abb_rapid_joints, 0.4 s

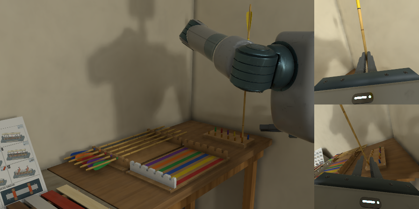R joints -1 14 19 104 86 -62 -35, 601 -277 97, 73 67 -12, 53 -67 -52, 24. L joints 103 -4 -122 109 -2 -84 -55, 668 -207 362, 90 -44 0, -44 -90 0, 7. Torso joints 824. Base. Camera -620 803 581, 90 -38 -23, -39 -92 0
T_ROB_R: MoveAbsJ [-1.5,13.7,19.4,104.1,86.3,-61.8,-35.4], vmax, fine, tool0;
T_ROB_R: g_MoveTo 23.9;
T_ROB_L: MoveAbsJ [102.7,-4.0,-121.7,108.9,-1.7,-84.1,-55.1], vmax, fine, tool0;
T_ROB_L: g_MoveTo 7.5;
Set_torso [823.8];
Set_base [0.0,0.0,0.0];

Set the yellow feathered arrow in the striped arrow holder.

T_ROB_R: MoveAbsJ [-1.5,13.7,19.4,104.2,86.2,-61.7,-35.5], vmax, fine, tool0;
T_ROB_L: MoveAbsJ [103.4,5.0,-115.9,119.0,2.6,-94.2,-48.8], vmax, fine, tool0;
T_ROB_L: g_MoveTo 0.3;
Set_base [0.0,-0.1,0.0];
